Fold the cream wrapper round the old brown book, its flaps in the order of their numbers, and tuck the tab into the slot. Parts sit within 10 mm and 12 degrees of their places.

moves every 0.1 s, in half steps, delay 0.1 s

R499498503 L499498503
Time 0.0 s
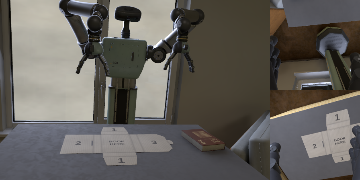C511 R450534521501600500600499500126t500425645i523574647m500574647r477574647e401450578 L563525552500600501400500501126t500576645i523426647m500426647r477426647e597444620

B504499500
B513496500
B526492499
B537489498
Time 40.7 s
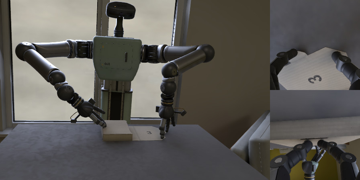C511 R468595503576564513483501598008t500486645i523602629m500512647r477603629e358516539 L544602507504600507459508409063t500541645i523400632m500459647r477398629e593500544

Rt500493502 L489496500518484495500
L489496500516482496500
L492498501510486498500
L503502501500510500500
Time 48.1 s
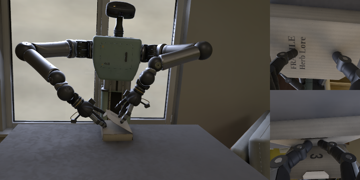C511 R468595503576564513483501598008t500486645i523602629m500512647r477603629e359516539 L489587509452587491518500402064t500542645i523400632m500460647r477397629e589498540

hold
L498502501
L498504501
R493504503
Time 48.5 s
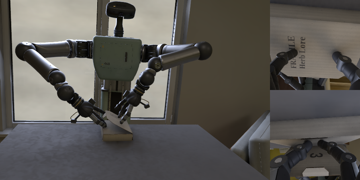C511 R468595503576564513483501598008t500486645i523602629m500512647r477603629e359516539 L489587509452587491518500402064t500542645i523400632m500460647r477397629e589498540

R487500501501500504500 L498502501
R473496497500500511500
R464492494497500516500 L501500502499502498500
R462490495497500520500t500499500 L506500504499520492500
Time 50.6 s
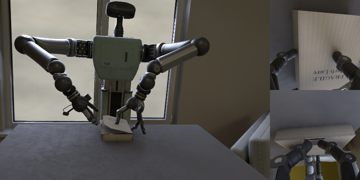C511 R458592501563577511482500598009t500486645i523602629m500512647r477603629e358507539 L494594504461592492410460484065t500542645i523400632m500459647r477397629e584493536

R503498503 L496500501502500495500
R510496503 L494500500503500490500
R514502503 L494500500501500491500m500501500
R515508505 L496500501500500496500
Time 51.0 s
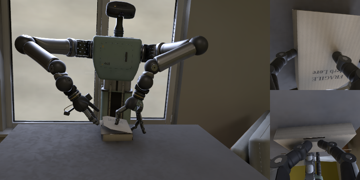C511 R459591502563577511482500598009t500486645i523602629m500512647r477603629e358507539 L494594504465593493408464483066t500542645i523400632m500458647r477397629e581492535

R513510506 L499500503500500496500t500499500i500497497
R510510505 L499500503500500496500t500495500i500498498m500508500r500502502
R505506502 L496502501502500493500t500494499i500501500m500509499r500506505
R503502501 L496502501502500493500i500502501m500509499r500506505
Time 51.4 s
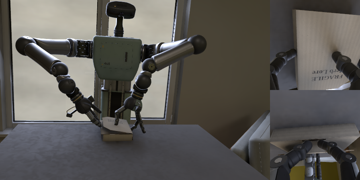C511 R462594502563577512482500598009t500486645i523602629m500512647r477603629e360508537 L494594504468595494407468483063t500540645i523401633m500459647r477398630e578491533

R503500503 L498500501500500496500t500494500i500502501m500510499r500506505
R506498504 L503500501i500501501m500509499r500506505
R508496503 L503500503t500496500m500507499r500506505
L503500503t500498500m500505500r500503502
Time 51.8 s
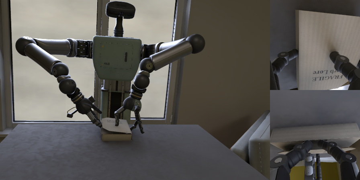C511 R462594502563577511483500598009t500486645i523602629m500512647r477603629e361509537 L493595504471595494406470483056t500537645i523407637m500463646r477405636e576490532

R496496501 Lt500499500i500497498m500503500r500498498
R487496501 L498500501i500497498m500502500r500496496
R482496498 L494500500500500496500i500496497m500503500r500493495
R484496497 L492500501501500491500m500502500r500492494
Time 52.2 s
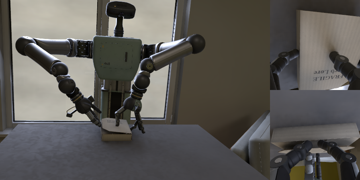C511 R461594502563577511483500598009t500486645i523602629m500512647r477603629e360508537 L494595504471596494406470483055t500536645i523404635m500463646r477409638e576490532

R489496500 Li500497497r500493494
Lt500503500i500496496m500499500
Lt500507500m500495500r500496497
Lt500508500i500497498m500494500r500496497
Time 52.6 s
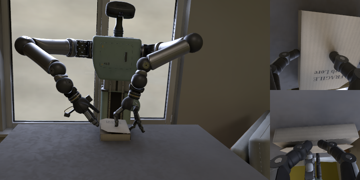C511 R459593502563577511482500598009t500486645i523602629m500512647r477603629e359508538 L493595503474597495405474483055t500537645i523403634m500464647r477404635e573489530

Lt500507500m500496500
Lt500505500i500496497m500499500r500496496
Li500496496r500496496
R499498503 Lr500497497
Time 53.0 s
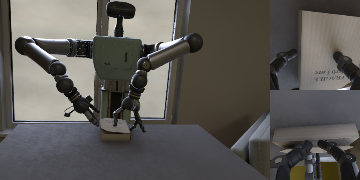C511 R459593502563577511483500598009t500486645i523602629m500512647r477603629e359508538 L493595504474597495405474483066t500544645i523400631m500460647r477400632e573489530

R497496503 L499500503501500497500i500497497
R493494503 L499500503502500493500t500500501i500498498
R491492504500502500500 L498500501501500491500t500499500
R491492504 L496502501500500489500
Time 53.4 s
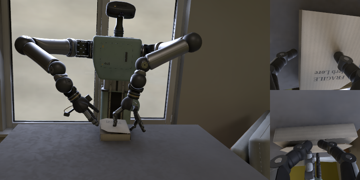C511 R458593502563577511483500599009t500486645i523602629m500512647r477603629e358508539 L493595504478597495404477483067t500545645i523401633m500460647r477398629e571489529

R493494505500502500500 L496502501502500489500t500498500
R495496504 L498502501503500490500i500497498
Lt500498500
Li500496496
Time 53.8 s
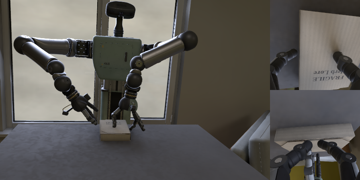C511 R457592502563577510484500599009t500486645i523602629m500512647r477603629e356507540 L492596503484599497403484482065t500543645i523401632m500460647r477398629e565487527

R501498502 Li500497497
Lt500498500
hold
R498498501t500499500m500501500 Lt500499500m500498500
R489486498498502505500t500496500m500504500 L510488505t500504500m500495500
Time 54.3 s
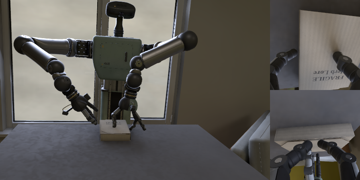C511 R457592502563577510484500599009t500486645i523602629m500512647r477603629e356507540 L492596503484599497403484482065t500543645i523398629m500460647r477398629e565487527

R473472497496502512500t500492500m500508500 L521468505t500508500m500492500
R456454497495500521500t500490500m500510500 L538450509t500507500m500494500
R442440494496500529500t500488500m500512500e502434506 L554442514
R436432490495500532500t500488500m500512500e508426505 L568440515500502500500e560464550
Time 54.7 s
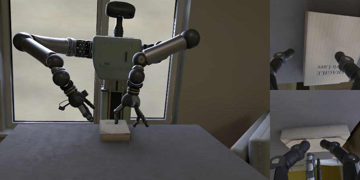C511 R450586501556582508485501599021t500480645i523602629m500519647r477603629e355502542 L497590504484599497403484482077t500548645i523398629m500453647r477398629e570484530

R437434492495500532500t500489500m500511500e511432507 L573442513e562468556
R448448494497500525500t500492500 L571446514501502502500e560478556
R466464496498500518500 L565448514501502502500
R482482498500500511500 L548460509
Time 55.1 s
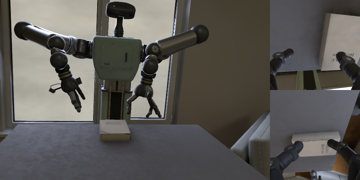C511 R437573499538592505485501599046t500468645i523602629m500532647r477603629e355488545 L512577507484599496403483483079t500549645i523398629m500452647r477398629e584477543

L532474505500502500500
L517488504
hold
L499498503
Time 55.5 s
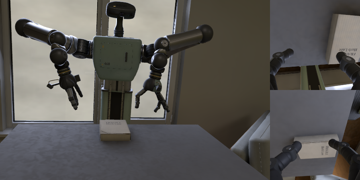C511 R435571499534594505485500599050t500466645i523602629m500533647r477603629e356485545 L520571508483598497403482485079t500550645i523398629m500452647r477398629e591476550

hold
hold
hold
hold
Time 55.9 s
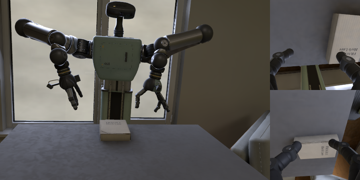C511 R435571499534594505485500599050t500466645i523602629m500533647r477603629e356485545 L520571508483598497403483485079t500550645i523398629m500452647r477398629e591476550

hold
hold
hold
hold
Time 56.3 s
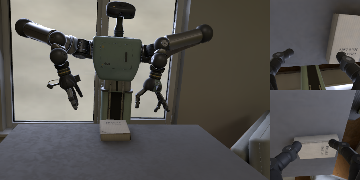C511 R435571499534594505485500599050t500466645i523602629m500533647r477603629e356485545 L520571508483598497403483485079t500550645i523398629m500452647r477398629e591476550

hold
hold
hold
hold
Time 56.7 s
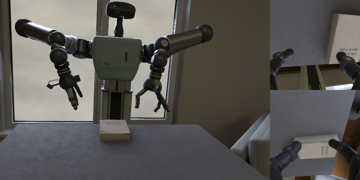C511 R435571499534594505485500599050t500466645i523602629m500533647r477603629e356485545 L520571508483598497403483485079t500550645i523398629m500452647r477398629e591476550

done
